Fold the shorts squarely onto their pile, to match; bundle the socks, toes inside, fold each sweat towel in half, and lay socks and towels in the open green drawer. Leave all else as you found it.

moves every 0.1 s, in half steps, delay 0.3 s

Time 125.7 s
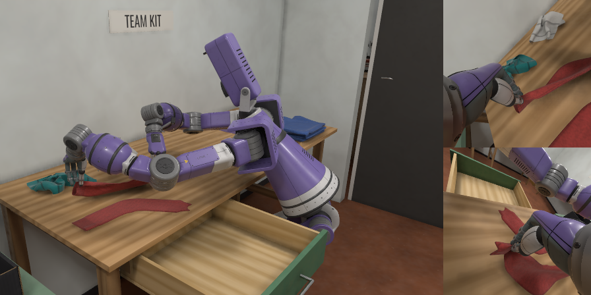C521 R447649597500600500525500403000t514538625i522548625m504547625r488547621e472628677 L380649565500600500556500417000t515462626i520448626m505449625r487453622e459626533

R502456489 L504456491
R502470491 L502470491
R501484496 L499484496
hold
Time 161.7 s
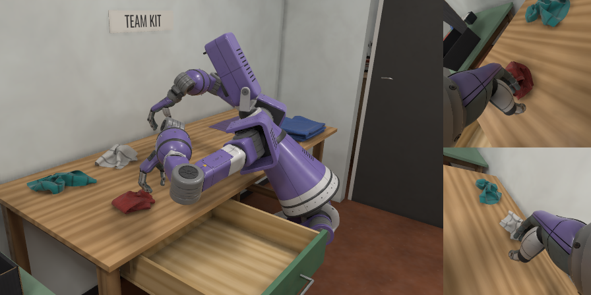C521 R439629654500600500400500509031t515524624i521570625m504570625r488570622e497593719 L444654573515599506592483535036t515478624i521427625m504428625r488427622e479623509

L446452504498534511500
L435460503500532508500
L424466501500530508500
L420474502500526508500
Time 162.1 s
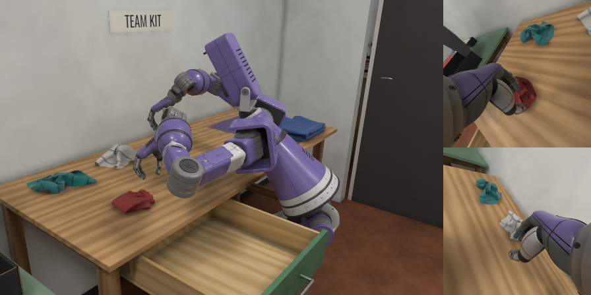C521 R439628654500600500400500509031t515524624i521570625m504570625r488570622e497593719 L437642574507600501599493514036t515478624i521427625m504428625r488427622e478619509

L426482501500522508500
L442490499499516506500
L465496500499510504500
L485498499
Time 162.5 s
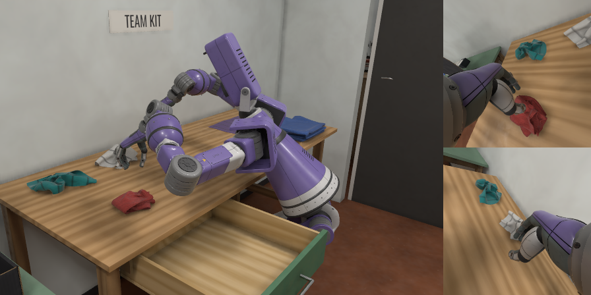C521 R439628654500600500400500509031t515524624i521570625m504570625r488570622e497593719 L422637575502600500600498497036t515478624i521427625m504428625r488427622e475619512

hold
L500500500
Li500499500m500501500
R503500505 L497502513500504500500t500495500i500504500m500505500r500505500
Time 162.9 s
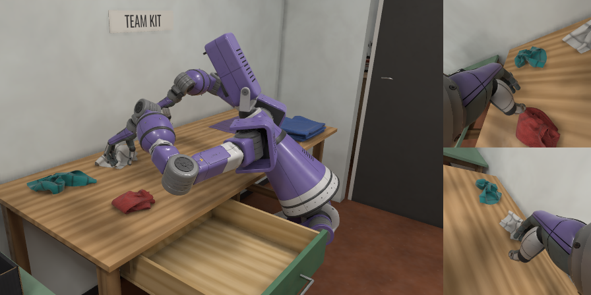C521 R439628654500600500400500509031t515524624i521570625m504570625r488570622e497593719 L416636575500600499600500490036t515478624i521427625m504428625r488427622e474619512

R509500514500496502500 L491504531500510500500e485496514
R515502529501492504500 L482506554502518500500
R520502543499490506500 L476506573502524500500t500497500i500501500
R524502550499488506500 L471510587500530500500t501490497i500505499m500503499
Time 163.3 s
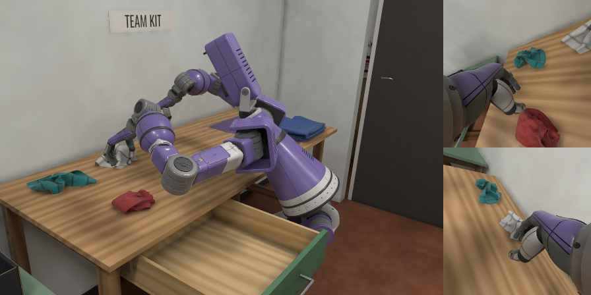C521 R439628655499600500400499508031t515524624i521570625m504570625r488570622e498593720 L415636578500600500599500487029t515475624i521430625m504431625r488431622e472619514

R526502551499486506500 L469512589500532500500t500498500i500501500m500501500
R529504553499486506500 L469514589500532500500t500503500m500499500
R527504553499486506500 L471516589500532502500i500499501
R527502553499486506500e570522535 L474516584500534502500
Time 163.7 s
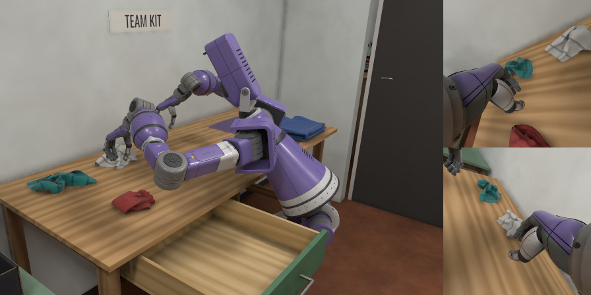C521 R444629665494600500400494499031t515524624i521570625m504570625r488570622e509598729 L409638594501600500595499468019t516468623i521434624m504434625r488432622e463621525

R526502551499486506500e573522532 L476518575502534500500
R526504551500486508500e577526530 L479520570502536500500
R526504549499486506500e575522524 L482522564500534502500
R525502548497484507500e574522518 L483520559500534502500
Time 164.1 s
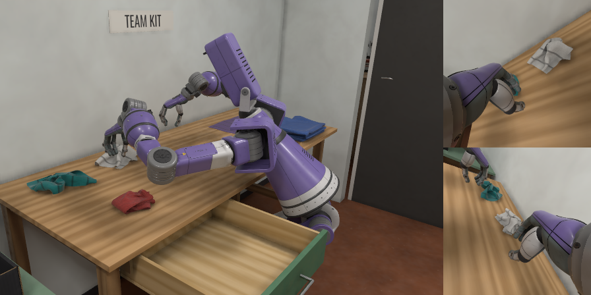C521 R450629676489599499401489489031t515524624i521570625m504570625r488570622e524603737 L404642612501600500584499445026t515474624i521433625m504432625r488432622e456622538

R523502548497484507500 L484522557502534500500
R524504550497484505500 L486524557502534500500
R521504548499484504500 L488526554500534502500
R523504548499484504500 L487528550500536502500
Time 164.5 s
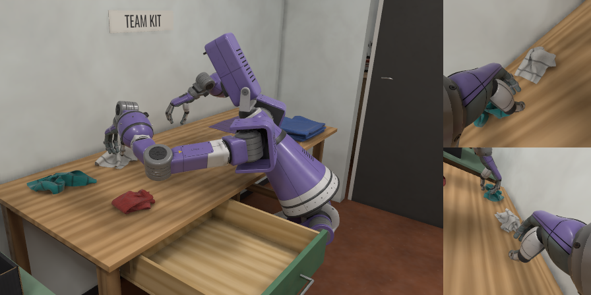C521 R455630686484599496404484478031t515524624i521570625m504570625r488570622e539608741 L400646625501600500567499426026t515474624i521433625m504432625r488432622e452624548

R523506544497484505500 L488528546500534500500
R523504544497484505500 L490530543500534500500
R521504545499484504500 L493532541500534502500
R521504545499484504500 L494534536500536502500
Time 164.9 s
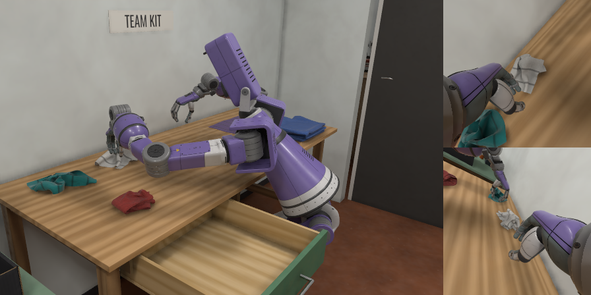C521 R459631696481598493408480468031t515524624i521570625m504570625r488570622e552612742 L397652636501600500547500412026t515474624i521433625m504432625r488432622e450626559

R520506543497484505500 L495534530500534500500
R518504535499486504500 L497532523500530500500
R513504528499490504500 L498524517500524500500
R508502515500492502500 L500514508500514500500
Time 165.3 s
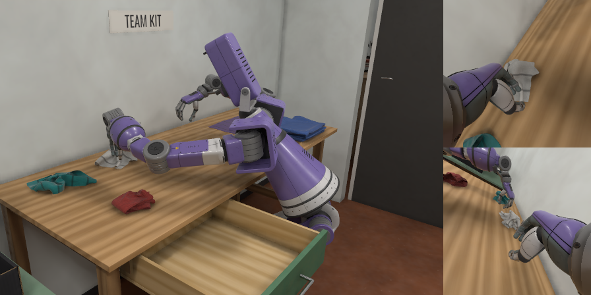C521 R464632705479597489413476457031t515524624i521570625m504570625r488570622e561614741 L396659643501600500523500403026t515474624i521433625m504432625r488432622e450628570

hold
R500500500500500500500 L500502500
R500500500
hold
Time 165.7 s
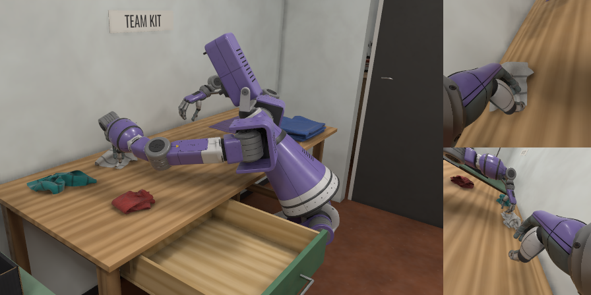C521 R466632708478597488416474452031t515524624i521570625m504570625r488570622e564615740 L396662646501600500511500401026t515474624i521433625m504432625r488432622e450628575

L500508500
L498522500500500502500
L498532499
L498534499
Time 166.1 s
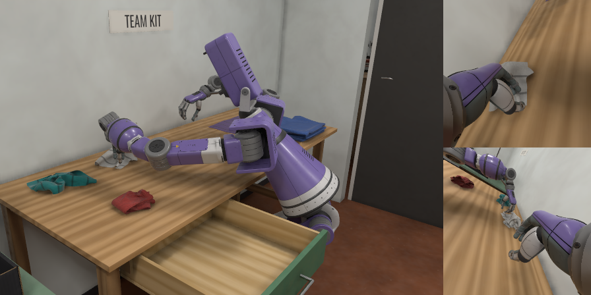C521 R466632708477597487416474453031t515524624i521570625m504570625r488570622e565615740 L396663646501600500512500401026t515474624i521433625m504432625r488432622e450628575

L498526500
hold
hold
L500502500
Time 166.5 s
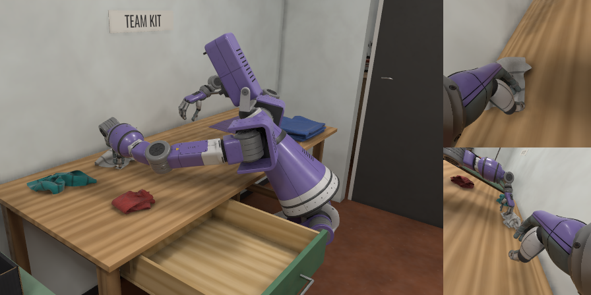C521 R466632708477597487416474453031t515524624i521570625m504570625r488570622e565615740 L395669646500600500512500401026t515474624i521433625m504432625r488432622e451632575

L500506500
L500508500
L500508500
L500508500m500500501
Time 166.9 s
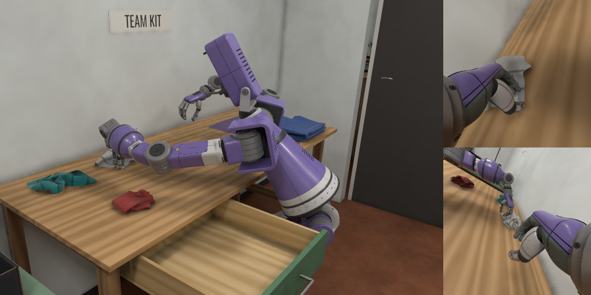C521 R466632708477597487416474453031t515524624i521570625m504570625r488570622e565615740 L395670646500600500512500401026t515474624i521433625m504432625r488432622e451632575

hold
L500508498i500499500
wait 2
Lt500498501i500502501m500502501r500503500
Lt500497500i500504500m500504500r500505500
Lt500496500i500505500r500505500
Lt500495500i500506500m500504500r500505500
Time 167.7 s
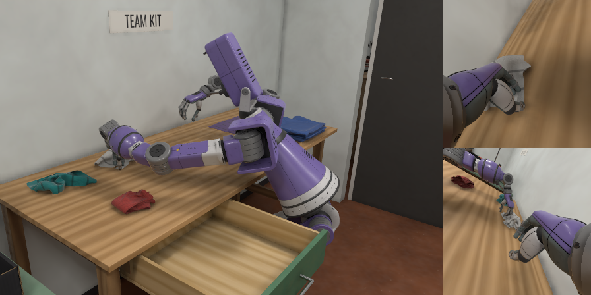C521 R466632708477597487416474453031t515524624i521570625m504570625r488570622e565615740 L395670646499600501511501401025t515474624i521434625m504434625r488433622e451633575

Li500505500m500504501r500505500
Lt500496500i500506500r500505500
Lt500496500i500506500m500504501r500505500
Lt499496500i500506500m500504500r500505500
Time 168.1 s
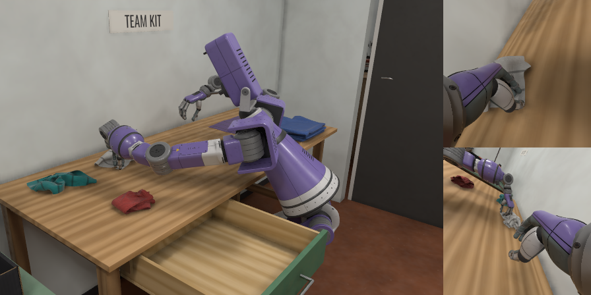C521 R466632708477597487416474453031t515524624i521570625m504570625r488570622e565615740 L395670646500600501511501401014t515468624i521440626m504439625r488439622e451633575

Lt499496500i500507499m500504500r500505500
Lt500495500i500507499m500504500r500505500
Lt500495500i500506499m500504501r500505500
Lt500494500i500506499m500504501r500505500
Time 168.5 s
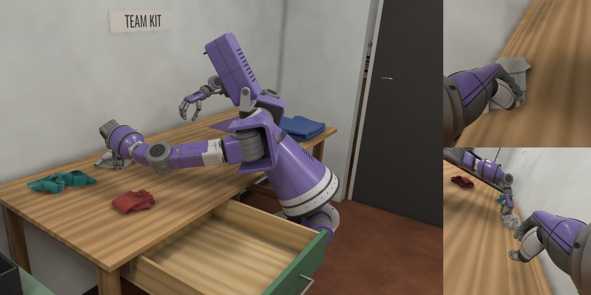C521 R466632708477597487416474453031t515524624i521570625m504570625r488570622e565615740 L395670646500600501511501401004t515464625i521446626m504444625r488446622e451632575

Lt500493500m500504501r500504500
Lt501492499m500504500
Lt501491499m500504500
Lt502488496i499505498m500502499
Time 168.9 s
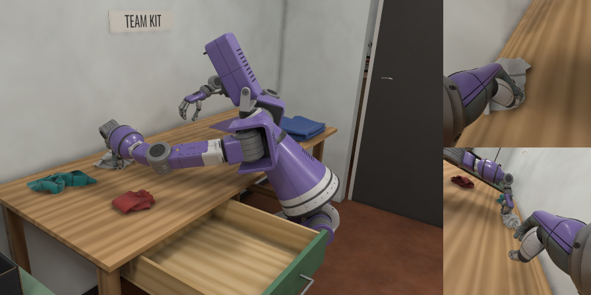C521 R466632708477597487416474453031t515524624i521570625m504570625r488570622e565615740 L395670646500600500511501401000t514461626i522451625m504450625r488452622e451632575

Lt503476490i498513495m500505497
L500508498t505463482i497521490m501510495
Lt506463482i497522489m501510495
hold
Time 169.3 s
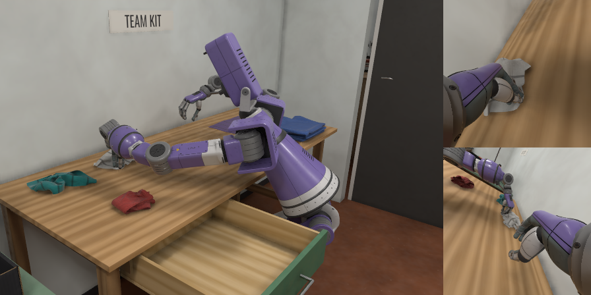C521 R466632708477597487416474453031t515524624i521570625m504570625r488570622e565615740 L395670646500600500511500401000t514456625i522450626m504452625r488453622e451632575

L502508500
hold
hold
hold
hold
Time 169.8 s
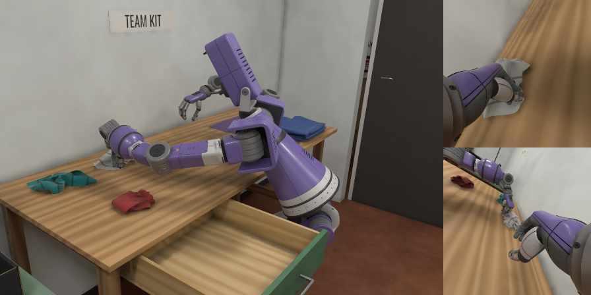C521 R466632708477597487416474453031t515524624i521570625m504570625r488570622e564615740 L395670646499600500512500401000t516455625i522449626m507453625r488453622e451632575

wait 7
L504490501500500500500
L509474502502498500500
L511450504504496499500
L515434503504496499500
L517424504504496501500
L519424504506494501500
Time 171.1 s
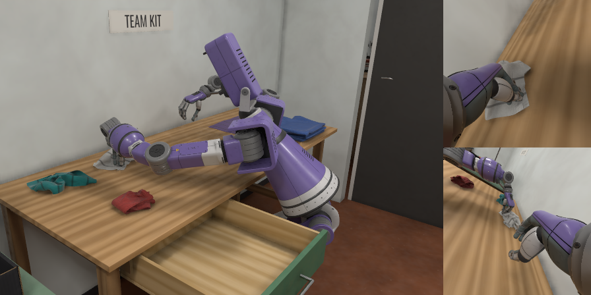C521 R466632708477597487416474453031t515524624i521570625m504570625r488570622e565615740 L397663646500600502513502401000t516455625i522449626m507453625r488453622e450631573

L519424502508492500500t499502500i499501500m497497501r500496500
L521424501511490502500
L525424500511488504500r500497500e499480467
L526424498513486503500t500498498e500480465
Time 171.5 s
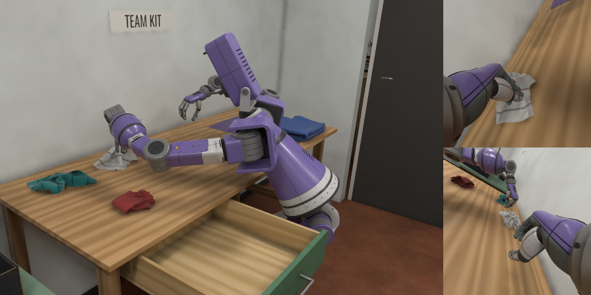C521 R466632708477597487416474453031t515524624i521570625m504570625r488570622e565615740 L401647647499600507518507402000t515456625i522448626m506452625r488451622e450627570

L526426498513486503500m499499500e501482469
L526428498515486505500t500499499i500502499m499498500e500482473
L526430498513486503500t500498499m500499500
L526424498513486503500t501497499i500502499
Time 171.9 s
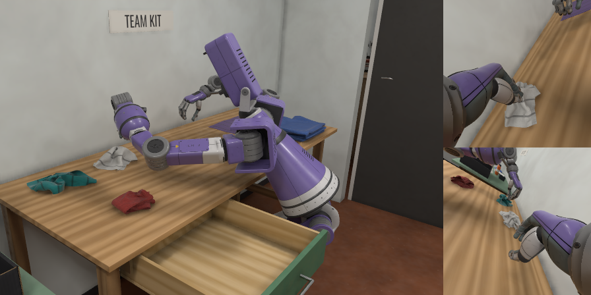C521 R466632708477597487416474453031t515524624i521570625m504570625r488570622e565615740 L406633647495599515526515405000t515457624i521448626m504451625r488449622e449623563

L524426498513486503500t501496499i500503499
L522424499515486505500
L520426499515488505500
L518426500516490507500
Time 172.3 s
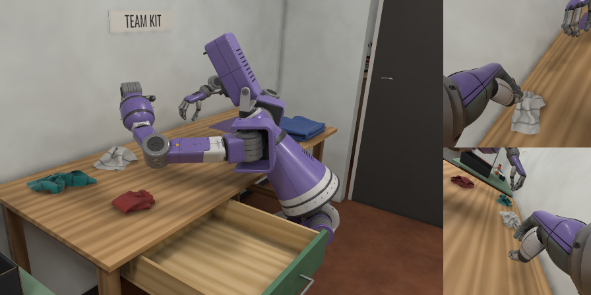C521 R466632708477597487416474453031t515524624i521570625m504570625r488570622e565615740 L412616647490596524536527411000t514457624i522448626m504450625r488449622e450618559

L518426500514490509500i499502499
L516424500514490509500t500497499
L516424500516492509500
L515426501516492509500e503470495
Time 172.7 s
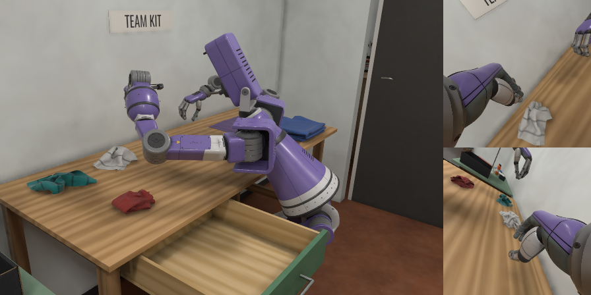C521 R466632708477597487416474453031t515524624i521570625m504570625r488570622e565615740 L415600648482592534541538417000t514457624i522448626m504450625r488449622e450614557

L515424501516492509500t501497498
L514422499517490510500
L515424501517490510500
L513426501514492509500t500497499i500502499
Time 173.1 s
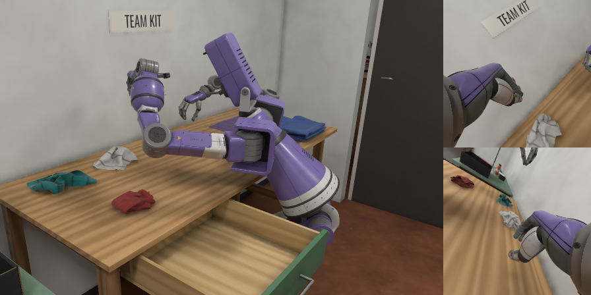C521 R466632708477597487416474453031t515524624i521570625m504570625r488570622e564615740 L418586648475587542544549424000t514457624i521448626m504450625r488449622e451607557

L509438502512494507500
L504456501510494506500m500501500
L502478500
Li500502500
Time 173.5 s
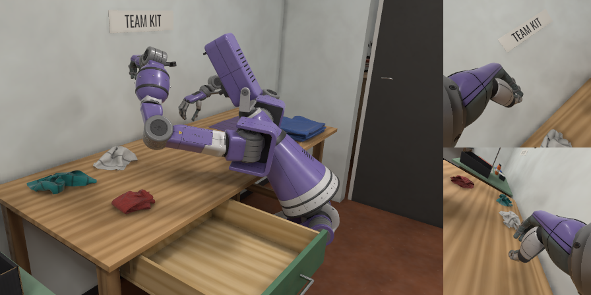C521 R466632708477597487416474453031t515524624i521570625m504570625r488570622e564615740 L420570648467581549544559433000t514457623i522448625m504450625r488449622e451601558

L500500500
hold
L500504500t500497499
L496522501498504499500t500503500i500497500m500495500r500495500
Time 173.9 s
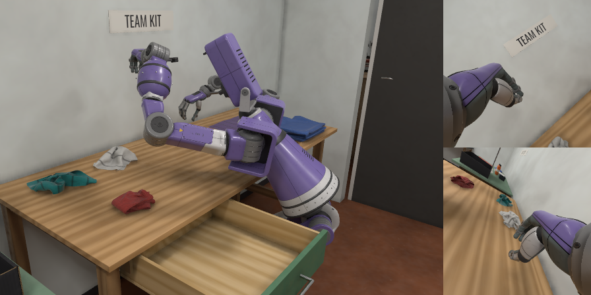C521 R466632708477597487416474453031t515524624i521570625m504570625r488570622e564615740 L420567648465579550545561435000t514457623i522448626m504451625r488449622e451600559

L492544500493510496500t500513501i500490501m500487501r500489500
L484570500486516493500t500519500i500483500m500482500r500486500
L479588499482520492500t500516500m500485500e496540491
L479598499480520492500i500490499r500491500e496540493
L480600501479520490500e497538497
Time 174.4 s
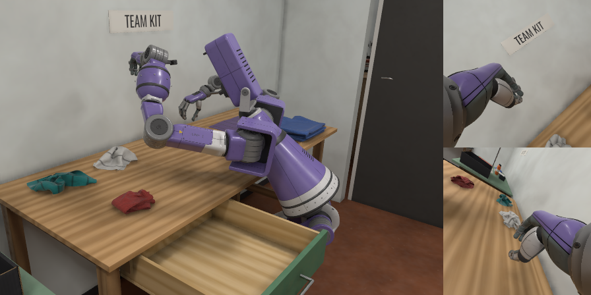C521 R466632708477597487416474453031t515524624i521570625m504570625r488570622e564615740 L419574648469581549542558430007t514464624i522442626m504442625r488442622e451605558

L478602501479522490500i499498500
L476600502481522490500i499500500
L476600502479522490500t501499501i499501500
L478600503480522492500
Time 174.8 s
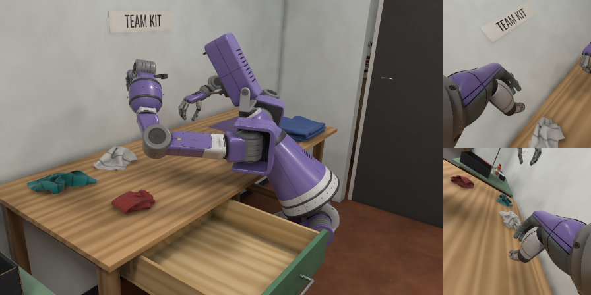C521 R466632708477597487416474453031t515524624i521570625m504570625r488570622e564615740 L415594648481589540534545417031t514477624i522430625m504431625r488431622e450613557

L478602503482522494500
L476598502483522496500
L474600502483522498500
L474598504485522499500
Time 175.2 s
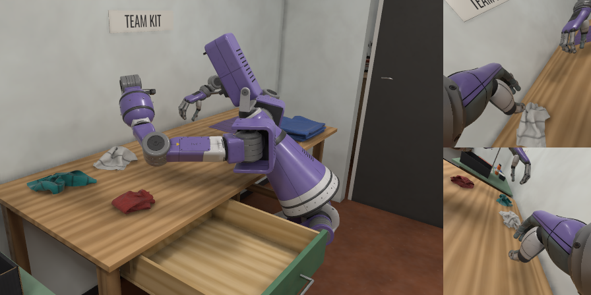C521 R466632708477597487416474453031t515524624i521570625m504570625r488570622e564615740 L411616648492595529522530407030t515476625i521430626m504430625r488430622e450621561

L474600504485522499500e502520528
L474598502485522499500
L474598502485522499500
L474598504486522501500
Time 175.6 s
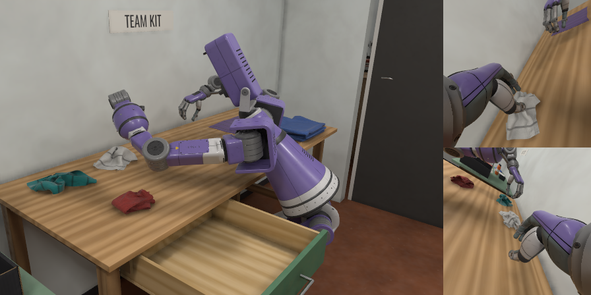C521 R466632708477597487416474453031t515524624i521570625m504570625r488570622e564615740 L406637648498598519507519402030t515476625i521430626m504430625r488430622e450626567

L478576503488518501500
L484556502492514500500
L490528500
L496510501499502502500
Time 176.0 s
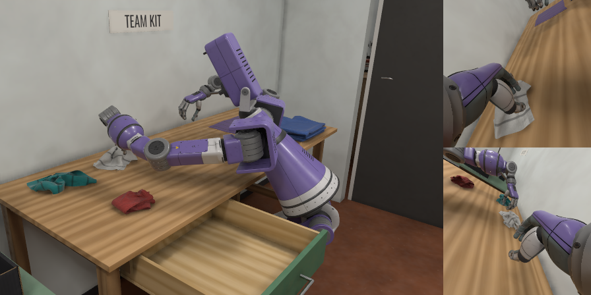C521 R466632708477597487416474453031t515524624i521570625m504570625r488570622e565615740 L401657648501600509492510401030t515476625i521430626m504430625r488430622e450628577

hold
hold
L500502498
L500514500
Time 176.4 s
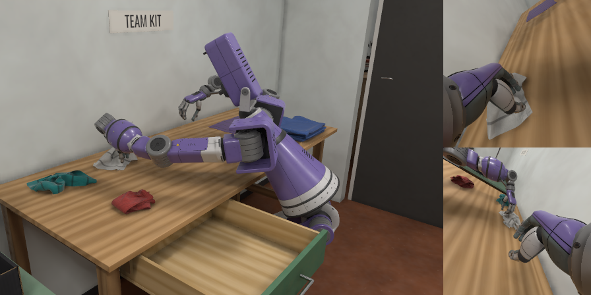C521 R466632708477597487416474453031t515524624i521570625m504570625r488570622e565615740 L399663649501600507487507401030t515476625i521430626m504430625r488430622e451628580

L500526500498498500500
L500534500
L500532500
L500522500
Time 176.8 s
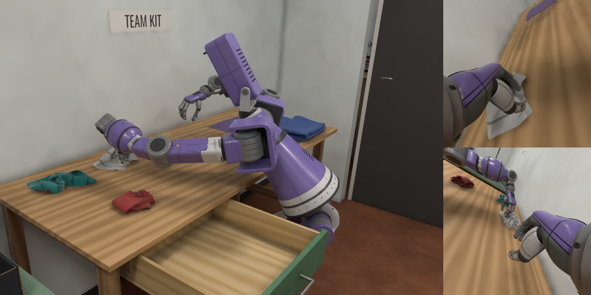C521 R466632708477597487416474453031t515524624i521570625m504570625r488570622e565615740 L399664648501600506487507401030t515476625i521430626m504430625r488430622e451629580

L500514500
L500508500
L500510500
hold
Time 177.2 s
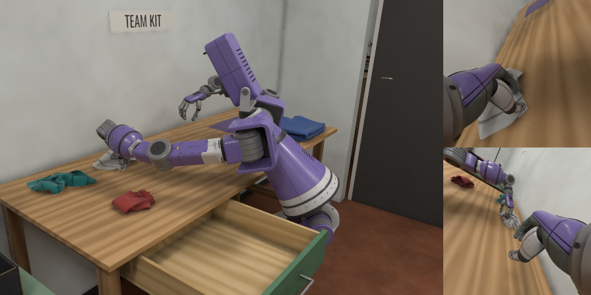C521 R466632708477597487416474453031t515524624i521570625m504570625r488570622e565615740 L399670648501600506488506401030t515476625i521430626m504431625r488430622e451632580

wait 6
Lt500495500i500506500m500505500r500505500
hold
Lt500494500i500506500m500505500r500505500
Lt500494500i500506500m500505500r500505500
